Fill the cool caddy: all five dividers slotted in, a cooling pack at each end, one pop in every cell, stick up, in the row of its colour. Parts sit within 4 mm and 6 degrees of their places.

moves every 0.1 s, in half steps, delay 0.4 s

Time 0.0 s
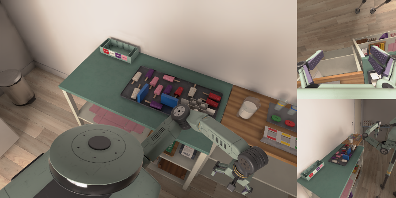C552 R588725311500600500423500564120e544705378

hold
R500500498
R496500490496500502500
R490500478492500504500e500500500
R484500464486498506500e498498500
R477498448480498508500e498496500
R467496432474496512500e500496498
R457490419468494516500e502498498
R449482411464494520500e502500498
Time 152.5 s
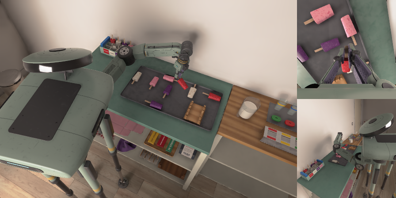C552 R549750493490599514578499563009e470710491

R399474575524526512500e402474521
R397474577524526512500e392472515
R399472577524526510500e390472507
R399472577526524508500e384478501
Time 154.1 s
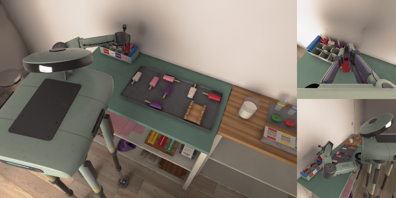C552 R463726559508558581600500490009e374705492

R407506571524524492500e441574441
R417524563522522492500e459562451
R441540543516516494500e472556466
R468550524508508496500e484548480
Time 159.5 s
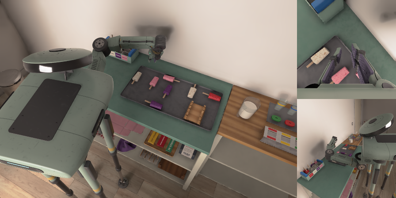C552 R516750524481592535588500547028e441705503

R603506441492454488500e603516439
R589518449494460490500e585514441
R568532463498468492500
R540544478500482494500
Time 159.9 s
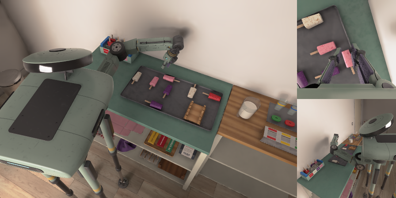C552 R536750512477595521570501572028e460708496

R516548492500494496500
R504538502500498498500
R500524502
hold
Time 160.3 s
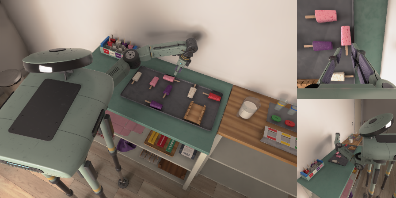C552 R554754501478597510545501589028e480712484

hold
R500500500
hold
hold
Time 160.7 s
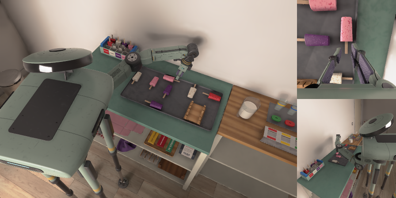C552 R557762500479597509542500591028e480716485

hold
R500512500500500500490
R500528500
R500540500
R500544502
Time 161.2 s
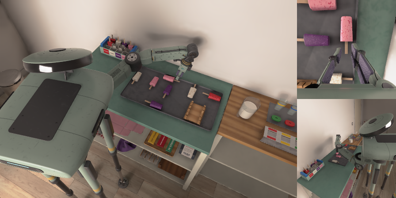C552 R557762500480597509542500591028e480716485

R502534500
R500522500
R500508500
hold
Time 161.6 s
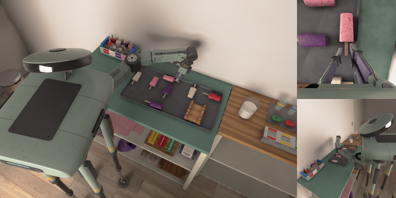C552 R557770501480597510542500591018e480720486

R500500500
R500500500500500500489
hold
hold
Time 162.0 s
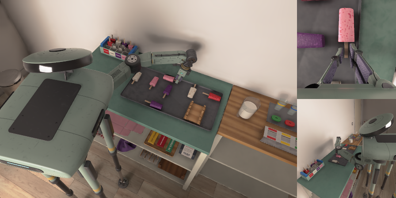C552 R557773501480597509542500591018e479722487

hold
hold
hold
R500500500500502500497
hold
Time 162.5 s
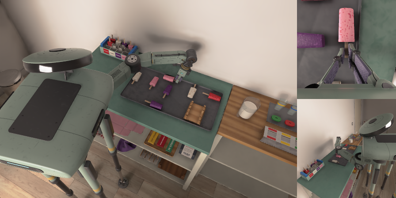C552 R557773500480597509542500591009e479722487

R500500500500500500500
hold
hold
R500486500e496488498
R496472502500496500500e494480498
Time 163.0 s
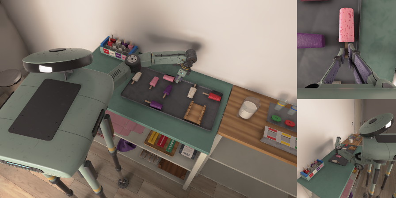C552 R557773501480597510543500590009e479722487

R482454512500486498500e484474508
R466444524498474496500e466470520
R446442539498458492500e444462535
R431452547498446490500e419460545
R423464553498440488500e407470549
